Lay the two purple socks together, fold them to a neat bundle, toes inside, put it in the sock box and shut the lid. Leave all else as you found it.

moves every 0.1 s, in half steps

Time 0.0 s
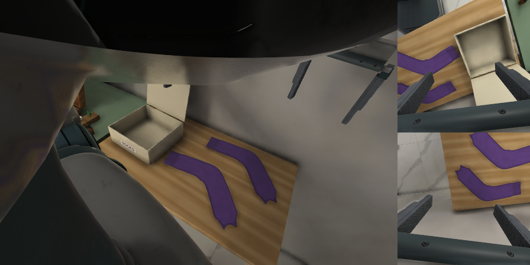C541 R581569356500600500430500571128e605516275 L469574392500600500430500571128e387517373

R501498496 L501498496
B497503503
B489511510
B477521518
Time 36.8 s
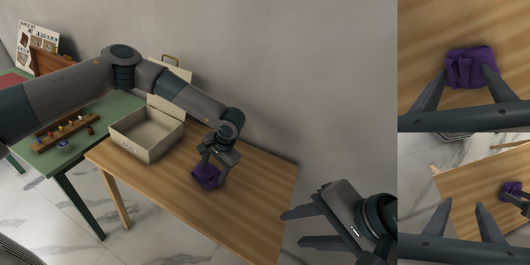C541 R562613297481594529446465577050e596555196 L523651359495600506431492572076e449562381

L498498500484500484500e458512524
L503510494
L522512473
L546508450
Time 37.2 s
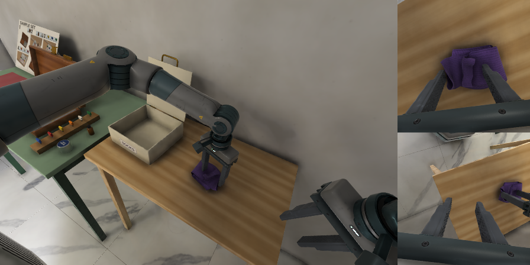C541 R562613297481594529446465577050e596554196 L525652356500600500431500572076e445564383

L562500432
L568496425
L563486428500500500500
L553472441500498500504
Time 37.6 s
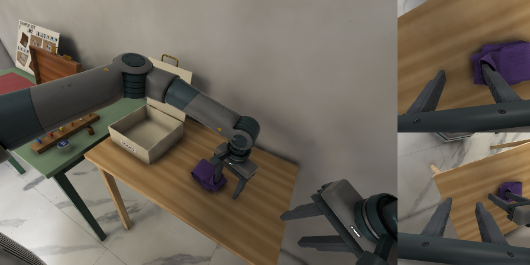C541 R562613297481594529446465577050e596554196 L536651344500600500431500572076e458565375

L522448473500486500500
L491432507500468498508
L470438528500448498500
L461458535498434498508e462466525
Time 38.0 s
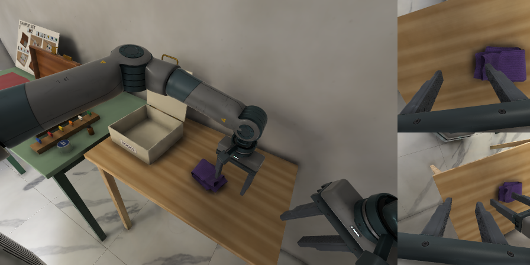C541 R562613297481594529446465577050e596554196 L536641345500600501417500556097e458559375

L461478535498426500500
L463484533500422500508
L467486534500422500500
L465486533500422500508
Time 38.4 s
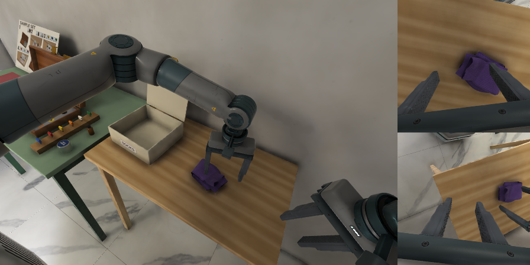C541 R562613297481594529446465577050e596554196 L530639351500600501401500513113e452555379

L463488533500422500500
L463488533500420500508
L465488531500422500500
L465486533500422500508
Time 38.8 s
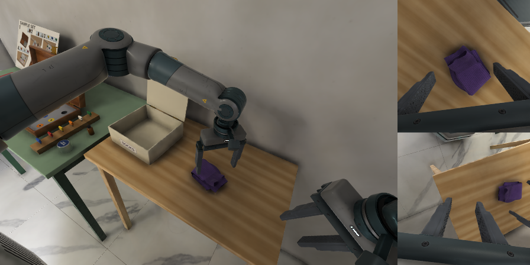C541 R562613297481594529446465577050e596554196 L524637357500600501406500466128e445553382

L465486531498422500500
L465488531498426500500e468484513
L475492521500448500500
hold
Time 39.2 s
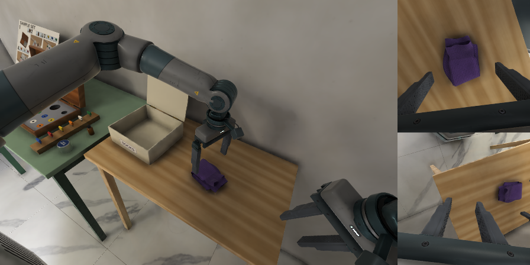C541 R562613298481594529446465577050e596554196 L519635362500600500426500432128e439550385

L496498501500492500500
L498498500
hold
hold
hold
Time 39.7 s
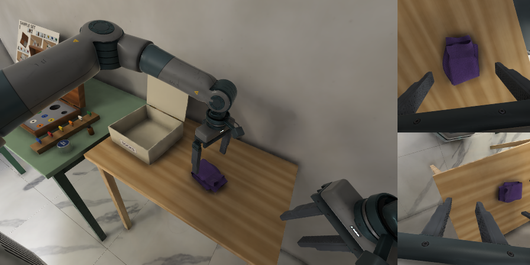C541 R562613297481594529446465577050e596554196 L519635362500600500427500431128e439549385

L496498499
L496498501
hold
hold
hold
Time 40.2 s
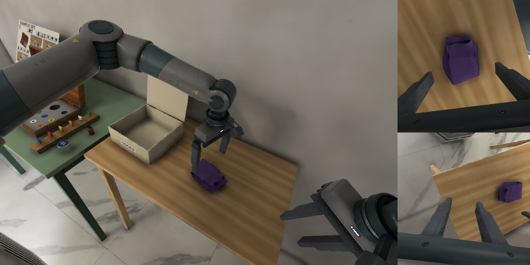C541 R562613297481594529446465577050e596554196 L519635362500600500427500431128e439549385

L504536501
L512572504
L512598504
L510596503
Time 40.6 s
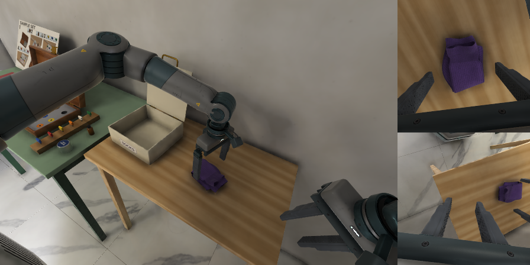C541 R562613297481594529446465577050e596554196 L521647363500600500427500431128e441556385

L504588501
L500576500
L498550500
hold
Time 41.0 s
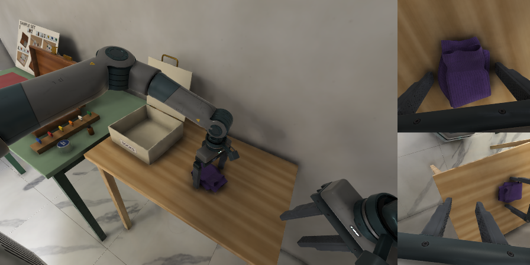C541 R562613297481594529446465577050e596554196 L521660363500600500427500431128e443565384

L498504500
hold
hold
L498498500500500500460
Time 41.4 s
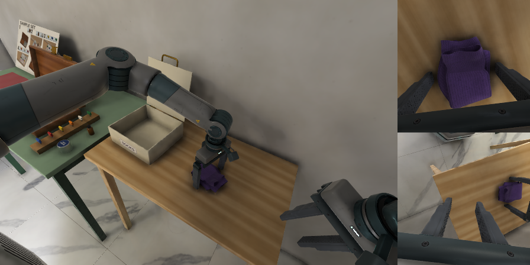C541 R562613297481594529446465577050e596554196 L521660363500600500427500431126e443565384

L498498500500500500460
L498498500500500500460
L498498500500500500490
L498498500500500500490
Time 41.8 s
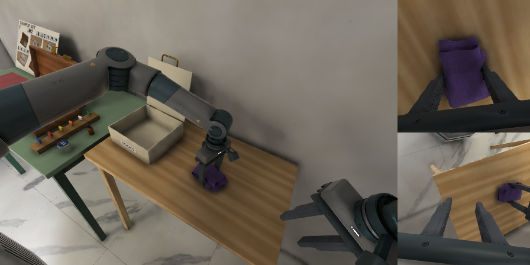C541 R562613297481594529446465577050e596554196 L521660363500600500427500431071e443565384

L498498500500500500490
L498498498500500500490
hold
L498498500500500498490
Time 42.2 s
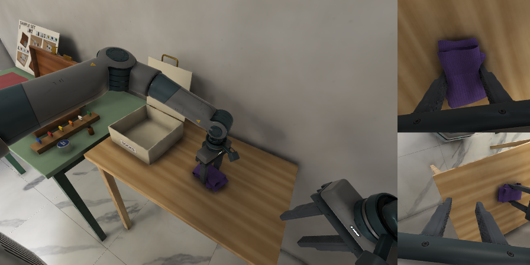C541 R562613297481594529446465577050e596554196 L521660363500600500427500431051e444565384

L498498500500500498490
L496498499500500500490
L496498499500500500490
L498498500500500500490
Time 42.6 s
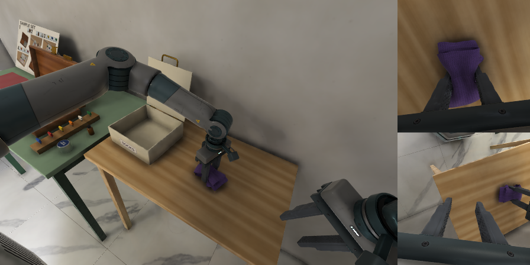C541 R562613297481594529446465577050e596554196 L521660363500600500427500431032e443565384

L498498500500500500490
L498498500500500500496
hold
L496492499
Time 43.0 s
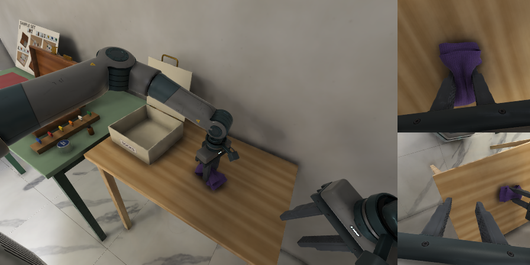C541 R562613297481594529446465577050e596554196 L521660363500600500427500431029e443565384

L489460504
L482422512
L473390518e466432511
L465376521e456422512
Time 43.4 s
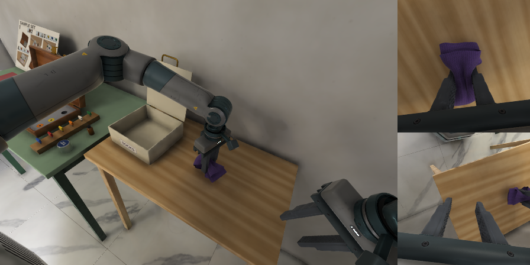C541 R562613297481594529446465577050e596554196 L518647365500600500427500431028e440559386

L449380531500498500500
L433394543500494500500
L411420558500492500500
L397446568500490500500
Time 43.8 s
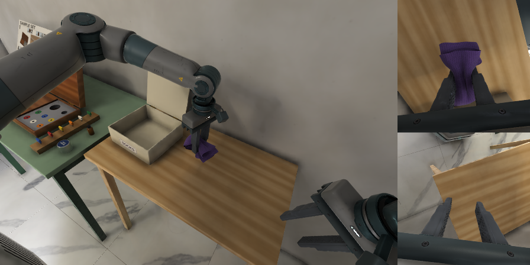C541 R562613297481594529446465577050e596554196 L507630373501600500430501429028e427547389

L388472575500490502500
L386488576500488502500e390496520
L384498576500488502500e387500516
L384500576500488500500e385504511
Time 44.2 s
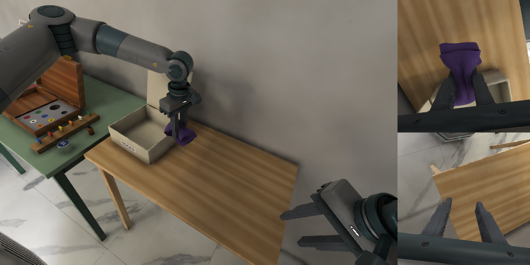C541 R562613297481594529446465577050e596554196 L487627386501600500435501424028e406545393

L382502576500488500500e384512507
L383502578500488502500e391514502
L383500578500488502500e393514496
L385500578500488502500e400510491
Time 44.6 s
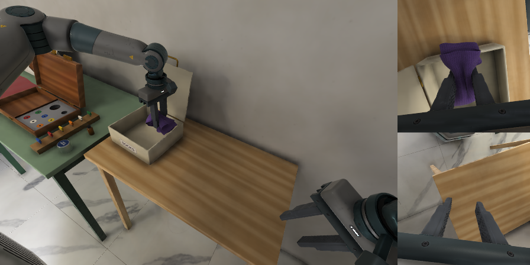C541 R562613297481594529446465577050e596554195 L467628400500600500440500420028e385547394

L390500575500488500500
L399500566500490500500
L431500542
L465500521
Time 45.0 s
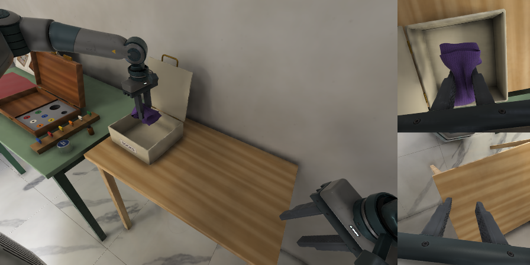C541 R562613298481594529446465577050e596555196 L452628411501600499445500417028e370549392

hold
L498498500
hold
hold
hold
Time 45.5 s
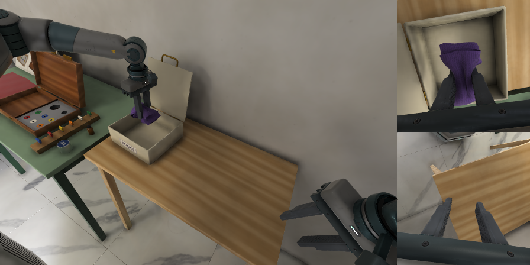C541 R562613298481594529446465577050e596554196 L451628411500600500445500417028e369550392

L500498498
hold
hold
hold
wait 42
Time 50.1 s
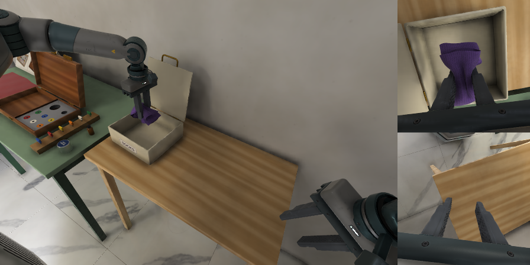C541 R562613298481594529446465577050e596555196 L452628411500600500445500417028e369550392

L498526500
L498556500
L498586500
L498596498e513538508
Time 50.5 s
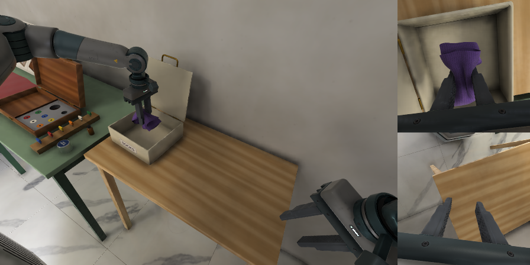C541 R562613298481594529446465577050e596555196 L452639411500600500445500417028e370553393

L498594498
L498584498
L498572498
L500560498
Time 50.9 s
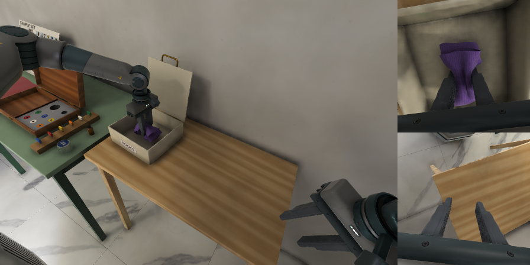C541 R562613298481594529446465577050e596555196 L451653411500600500445500417028e372560394

L500538498
L498518498502500500540
L498502500502500500540
L498496500500500500540
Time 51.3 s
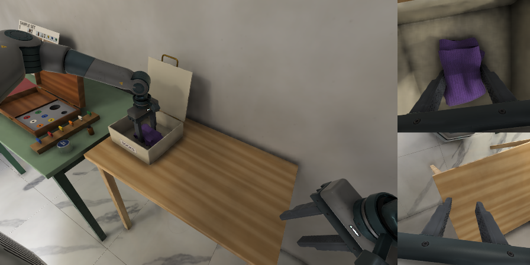C541 R562613298481594529446465577050e596555196 L452657411500600500445500417082e372562394

L498494500500500500540
L498496500500500500536
hold
hold
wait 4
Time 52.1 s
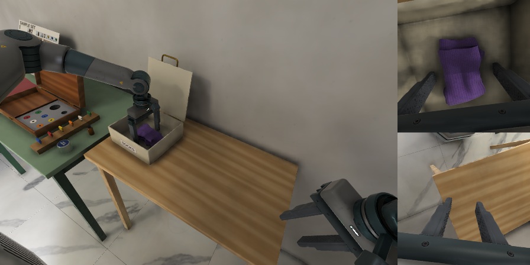C541 R562613298481594529446465577050e596555196 L452657411500600500445500417119e372562394

L500460498
L500418498500500498497
L500376500e487442492
L500360500502500498487
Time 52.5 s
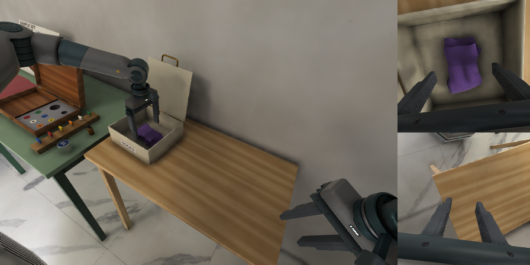C541 R562613298481594529446465577050e596555196 L452643411501600501445501417104e370557393

L505350509507500497500
L510350516511500494485
L513350522516500490500e488436484
L516350527518500488485
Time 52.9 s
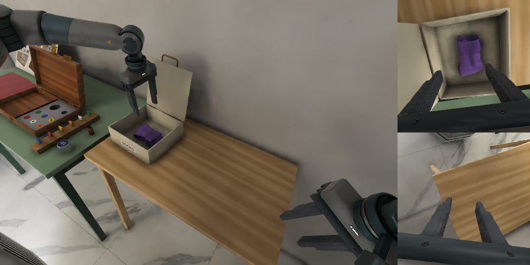C541 R562613298481594529446465577050e596554196 L454617414505600508445509417076e367546391

L518350527520498489500
L518350527520498487485
L518350529520500487500
L518350531520500487485e505442482
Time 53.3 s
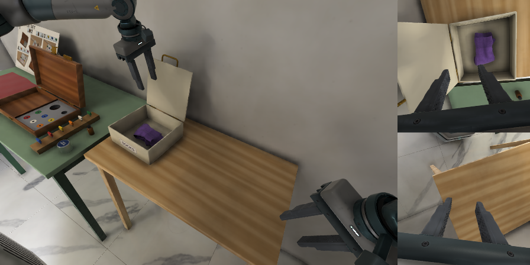C541 R562613298481594529446465577050e596555196 L457591419513597519447523419046e366536388

L521354535520500487500e513442484
L528364543522500487489e520444485
L541398563522500487500
L555434583520500487495
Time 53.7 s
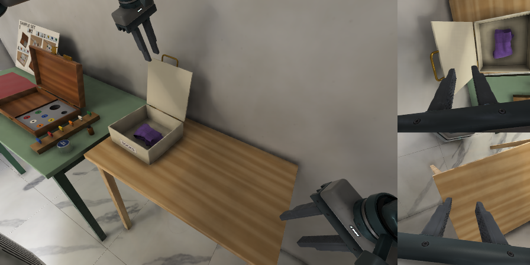C541 R562613297481594529446465577050e596554196 L463569428520593531449537422028e368527385

L559472594516500488500
L556496589513500492500
L538504560511500496500
L518504529
